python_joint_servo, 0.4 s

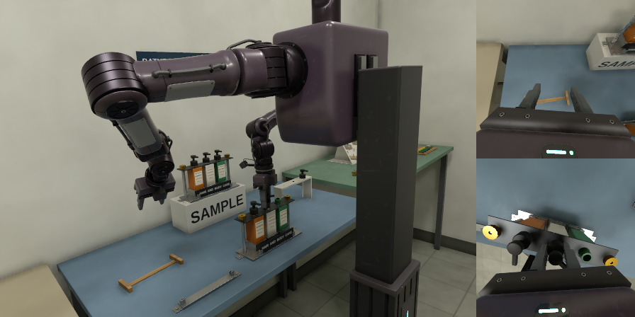R joints 77 25 -111 105 -67 -18 -32, 359 -70 159, -1 0 -100, 35 -94 0, 31. L joints 85 80 -119 117 -19 -27 -81, 506 314 245, 64 -9 -77, -14 -99 0, 60. Torso joints 920. Base. Camera -396 737 589, 72 -65 -22, -68 -73 -7
right.servo_j([1.347, 0.442, -1.935, 1.836, -1.174, -0.311, -0.557])
right.gripper.move(0.031)
left.servo_j([1.488, 1.399, -2.073, 2.035, -0.324, -0.477, -1.416])
left.gripper.move(0.060)
torso.move(0.920)
base.move(0.000, 0.000, 0.000)

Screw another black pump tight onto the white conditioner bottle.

right.servo_j([1.241, 0.473, -1.810, 1.822, -1.260, -0.381, 0.296])
right.gripper.move(0.025)
left.servo_j([1.488, 1.399, -2.073, 2.034, -0.325, -0.477, -1.415])
